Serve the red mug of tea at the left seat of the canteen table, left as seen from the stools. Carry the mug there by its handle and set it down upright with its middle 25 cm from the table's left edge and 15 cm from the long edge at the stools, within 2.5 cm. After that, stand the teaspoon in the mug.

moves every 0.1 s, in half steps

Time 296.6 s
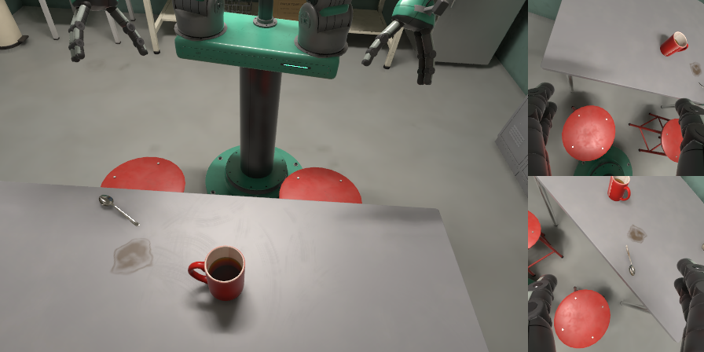C548 R425594427527578443436470429126t500425646i512574647m488574647e411505519 L580594422479578441404471496126t500575645i512426647m488426647e592503514

hold
R498504492500502500500t500506500i500494500m500494500
R497508484499504498500t500512500i500489500m500489500
R495518470499510498500t500511500i500489500m500489500
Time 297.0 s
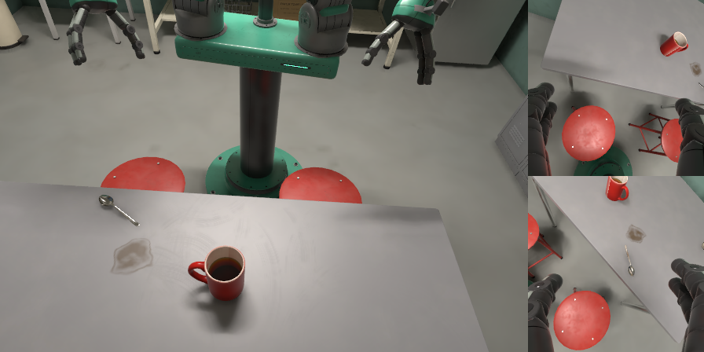C548 R424595424526577443434471431114t500434646i512565647m488565647e411506518 L580594422479578441404471496126t500575645i512426647m488426647e592503514

R495528454498514499500t500509499i500490499m500490499
R494532443497516497500t500507500i500489500m500489500
R494534437497520497500t500506500i500489500m500489500
R496540437497520497500t500506500i500488500m500488500
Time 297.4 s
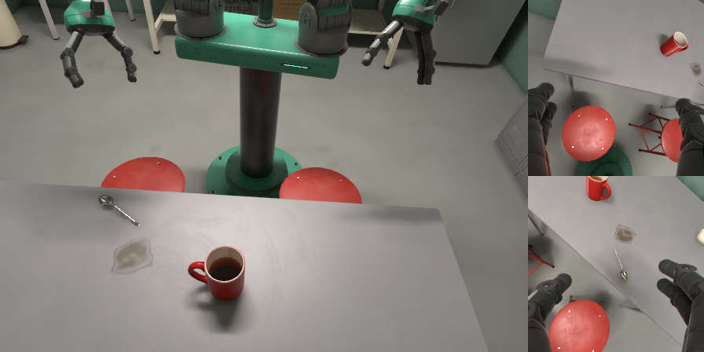C548 R423602411521576439425472440092t500443646i512552647m488552647e411510506 L580594422479578441404471496126t500575645i512426647m488426647e592503514

R501540437495518497500t500506500i500489500m500489500
R503538439493518498500t500507500i500489500m500489500
R505542440494520495500t500508500i500488500m500488500
R507540440492520494500t500509500i500488500m500488500
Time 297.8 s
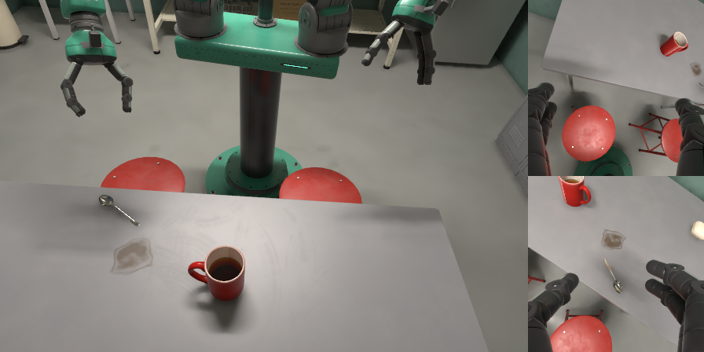C548 R423610399516574435418473450074t500450646i512541647m488541647e412517493 L580594422479578441404471496126t500575645i512426647m488426647e592503514

R513540438492518494500t500509500i500488500m500488500
R516542439492516494500t500509500i500488500m500488500
R518540441490516495500t500509500i500488500m500488500
R522536439488516493500t500512500i500487500m500487500
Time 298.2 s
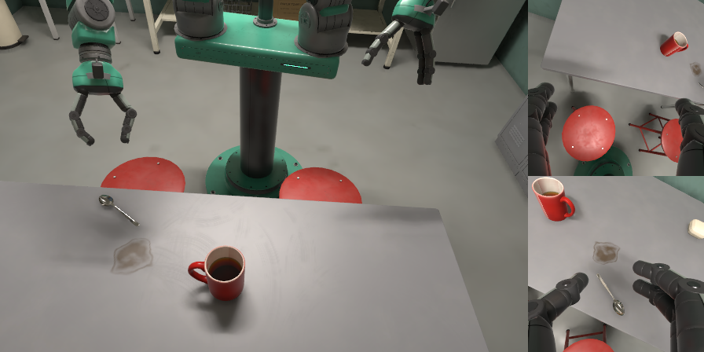C548 R427619384511569428410476463045t500462646i512525647m488525647e413527481 L580594422479578441404471496126t500575645i512426647m488426647e592503514

R526538440487516491500t500512500i500494500m500494500
R529540444489514491500t500512500i500494500m500494500
R532538447487514491500t500513500
R539540449486512489500t500504499i500496499m500496499
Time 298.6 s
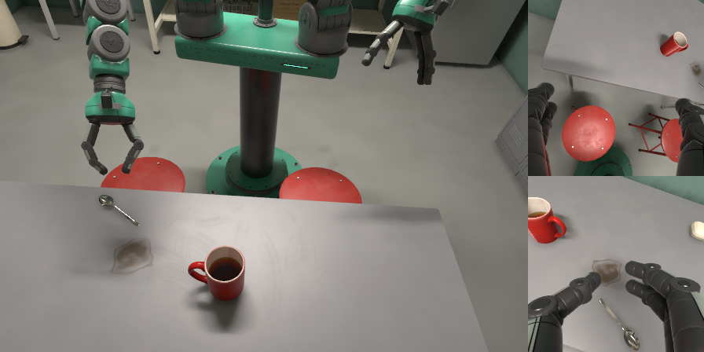C548 R433628371508562422405480474023t500477646i512517647m488517647e414540472 L580594422479578441404471496126t500575645i512426647m488426647e592503514

R542542450486512489500t500510496i500491497m500491497
R545540454486512487500t500504500i500500499m500500499
R546538457486510487500t500506499i500497499m500497499e521582479
R551538460485508486500t500498502i500504502m500504502e529578479
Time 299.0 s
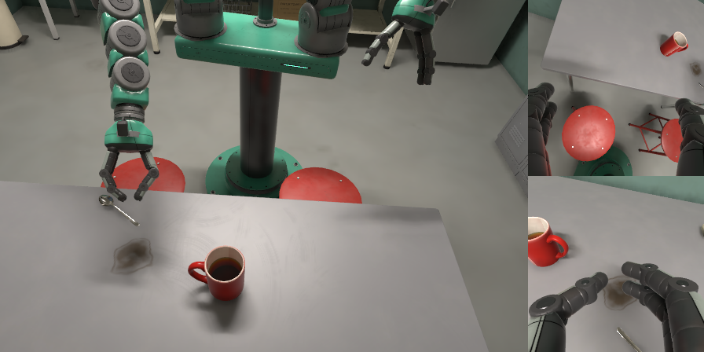C548 R441635362507556417403486482014t500483645i512514645m488514645e417557466 L580594422479578441404471496126t500575645i512426647m488426647e592503514

R556540463485508486500t500499501i500503501m500503501e538574479
R557538467485506486500e545562475
R560536470485504484500e547552470
R565534473484504482500e551546467
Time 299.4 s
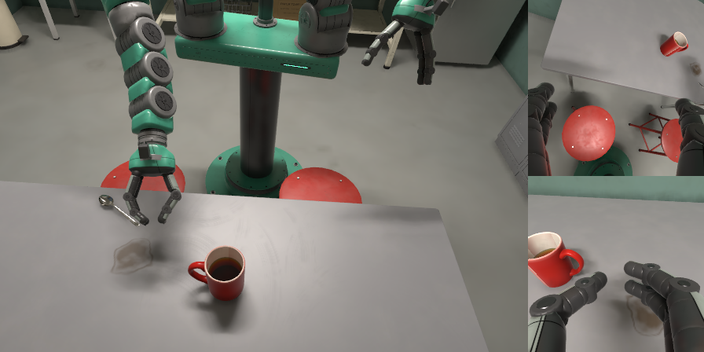C548 R453643354510546412401496487018t500482646i512517646m488517646e426570460 L580594422479578441404471496126t500575645i512426647m488426647e592503514

R567536479486502481500e554542463
R565530481486502481500e553534462
R566534485487500483500e556528455
R555528490489500484500e548524463
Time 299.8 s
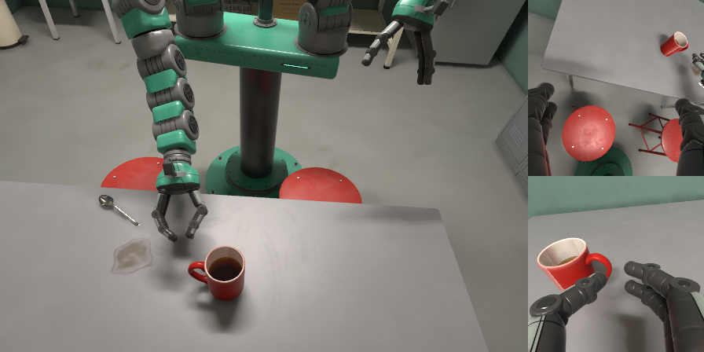C548 R468651349515534407401510488018t500482646i512517646m488517646e437577451 L580595422479578441404471496126t500575645i512426647m488426647e592503514

R540520495493500490500
R520508496496500495500
hold
hold
R501500498
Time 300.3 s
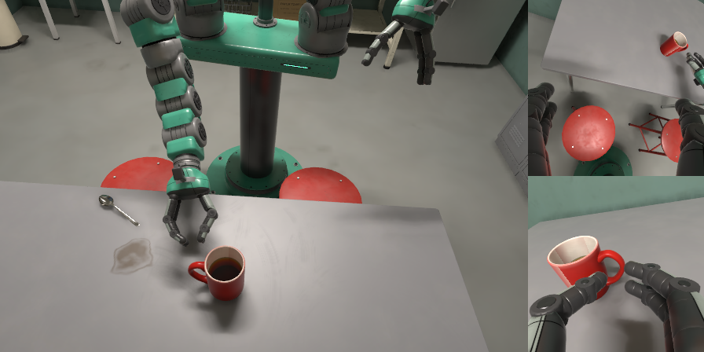C548 R472653349516532407402513488018t500482646i512517646m488517646e442580448 L580594422479578441404471496126t500575645i512426647m488426647e592503514

R500506492
R500510485499498498500
R502518472
R503524462498498501500
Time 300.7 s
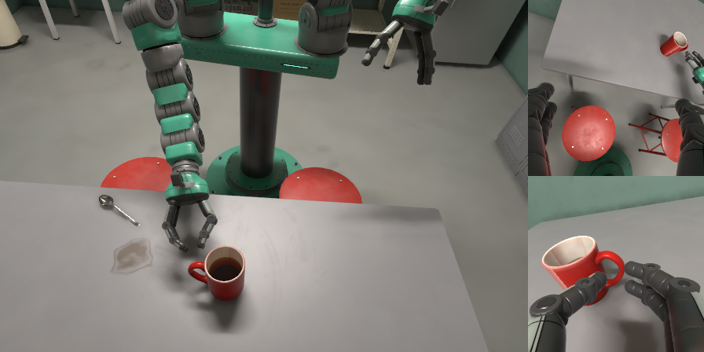C548 R472655345518532407402515486018t500482646i512517646m488517646e445582445 L580594422479578441404471496126t500575645i512426647m488426647e592503514

R502518464
R500510471
R499506475
R497502476
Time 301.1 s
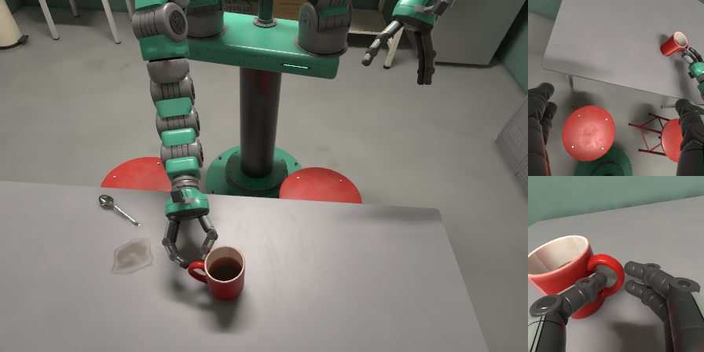C548 R473658338518531407402514485018t500482646i512517646m488517646e450586440 L580594422479578441404471496126t500575645i512426647m488426647e592503514

R498498478
R501498483
R502500491
hold
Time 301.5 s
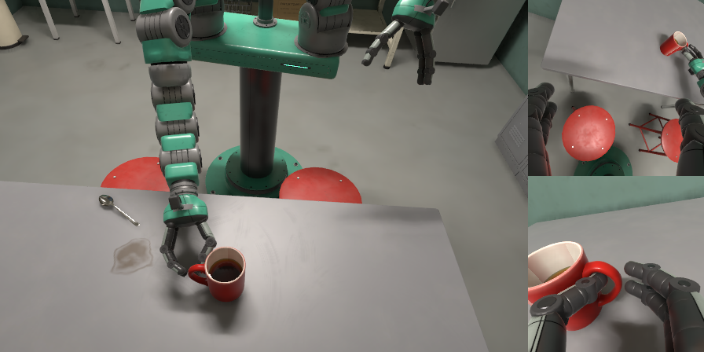C548 R472658335518531407402514486018t500482645i512517646m488517646e452587438 L580594422479578441404471496126t500575645i512426647m488426647e592503514

hold
Rt500503500i500498500m500498500
Rt500505500i500495500m500495500
Rt500505500
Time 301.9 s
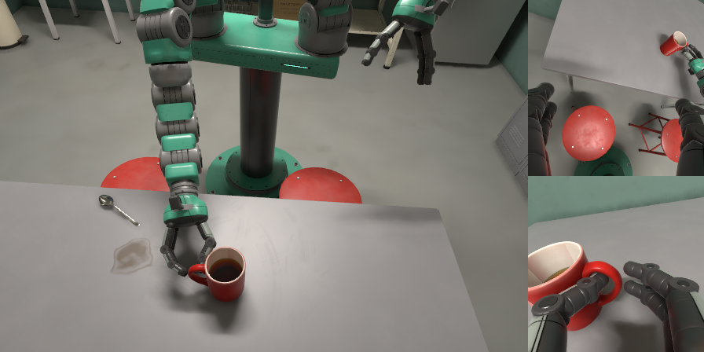C548 R472658335518531407402514486014t500484646i512515646m488515646e452587438 L580594422479578441404471496126t500575645i512426647m488426647e592503514

Rt500501500i500495500m500495500
Rt500499500i500495500m500495500
R500500500i500495500m500501500
Ri500495500m500501500
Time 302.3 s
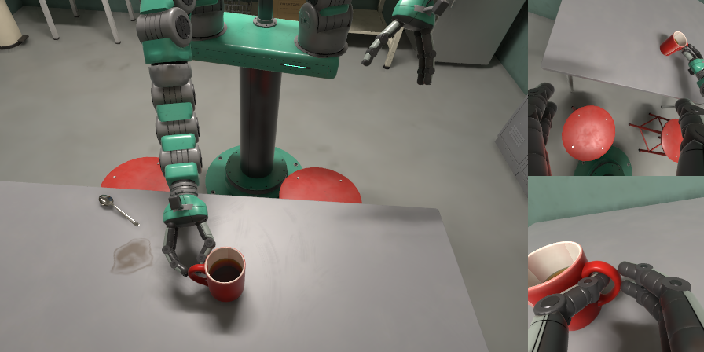C548 R472658335518531407402514486010t500484646i512509647m488512647e452587438 L580594422479578441404471496126t500575645i512426647m488426647e592503514

Ri500495500
Rt500505498i500498499m500496499
Rt500511496i500494497m500491497
Rt500515494i500491495m500488495
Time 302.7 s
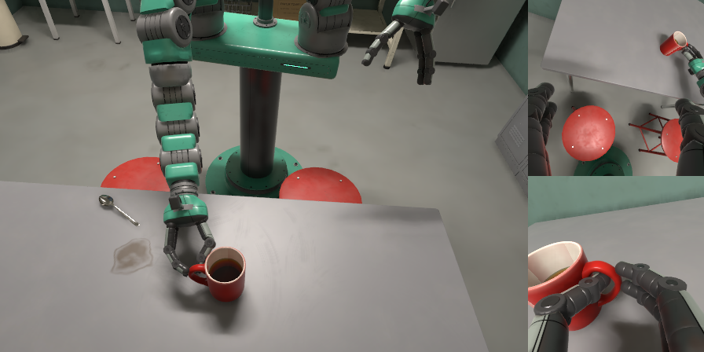C548 R472658335518531407402514486006t500486645i512507646m488512647e452587438 L580594422479578441404471496126t500575645i512426647m488426647e592503514

Rt500515493i500489494m500487494
Rt500516492i500487494m500485494
Rt500518491i500486493m500484493
Rt500520489i500485492m500482492
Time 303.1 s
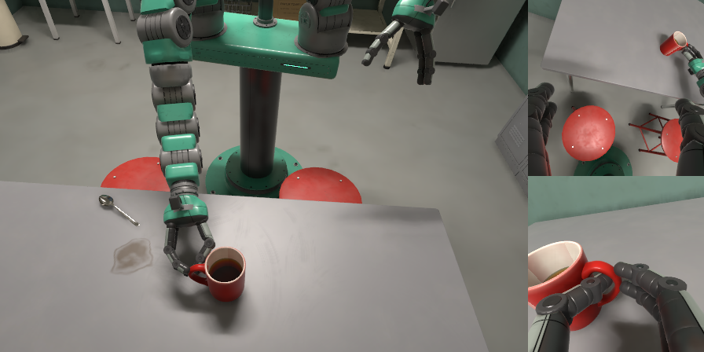C548 R472658335518531407402513486003t500488645i512506646m488511646e453587438 L580594422479578441404471496126t500575645i512426647m488426647e592503514

Rt500521489i500484492
R500498500501500496500
R498494501502500491500i500485492
R498486501500500487500
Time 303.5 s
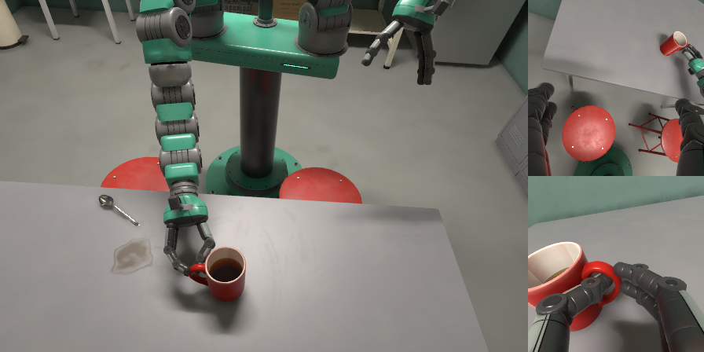C548 R472658335518531407402516486003t500488645i512505645m488511646e452586438 L580594422479578441404471496126t500575645i512426647m488426647e592503514

R496476501500500485500
R498468501499498488500
R500466500500498492500
R500474500
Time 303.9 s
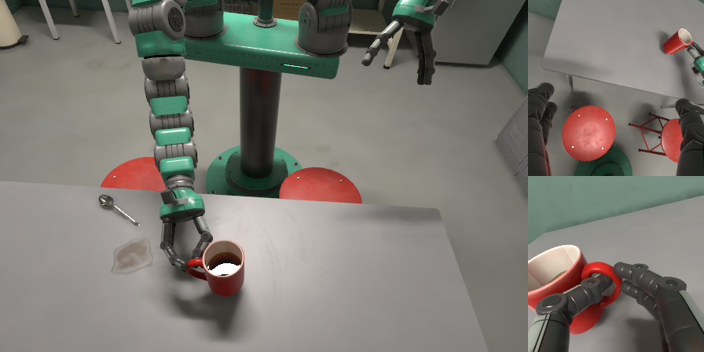C548 R472652335521530407404523486003t500488645i512505645m488511646e449582439 L580594422479578441404471496126t500575645i512426647m488426647e592503514

R501484502
R501492502499500496500
R500496500
hold
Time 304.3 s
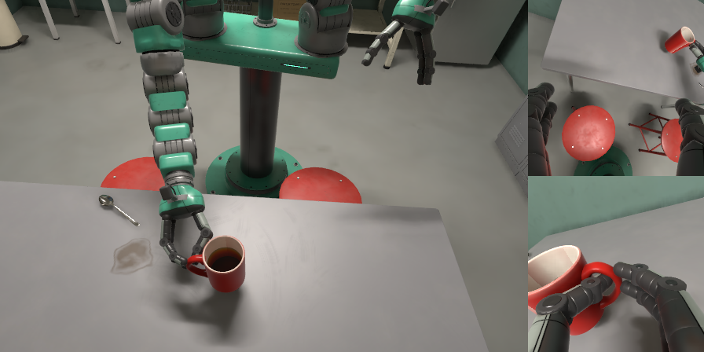C548 R472650335521529407404524486003t500488645i512505645m488511646e448581439 L580594422479578441404471496126t500575645i512426647m488426647e592503514

Rm500481491
hold
R505500503
R514498504
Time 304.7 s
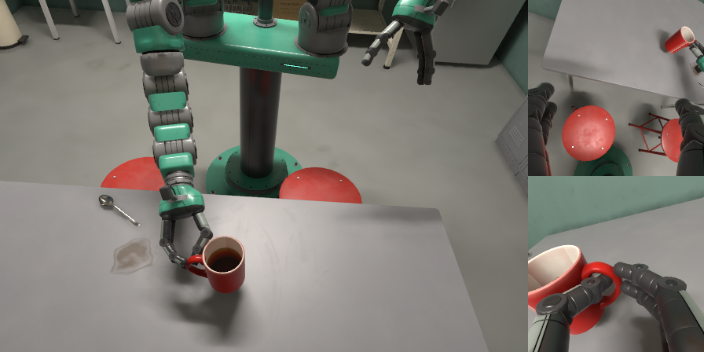C548 R472650335521529407404524486003t500488645i512505645m488511646e448581439 L580595422479578441404471496126t500575645i512426647m488426647e592503514

R527498507
R540498509
R556498515
R568496518501498498500
